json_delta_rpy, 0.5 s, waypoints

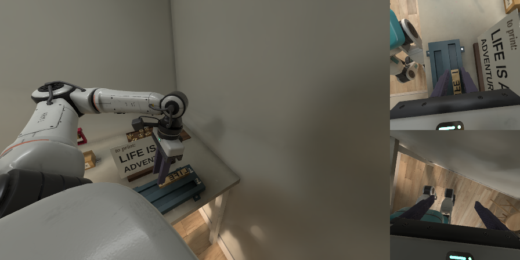R 273 -182 226, 0 0 -100, 0 -100 0, 128. L 245 354 77, -29 11 -95, 22 97 5, 36. Base. Head 45 34. Camera 132 63 456, 58 59 -56, 71 -70 0

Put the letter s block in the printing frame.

{"left": {"position": {"x": -0.2, "y": -0.3, "z": 1.4}, "rotation": {"roll": 0.0, "pitch": 0.2, "yaw": 0.1}, "grip": 0.31}, "base": {"forward": -0.7, "left": 0.0, "turn_left": 0.0}, "head": {"pan": -0.1, "tilt": 0.0}}
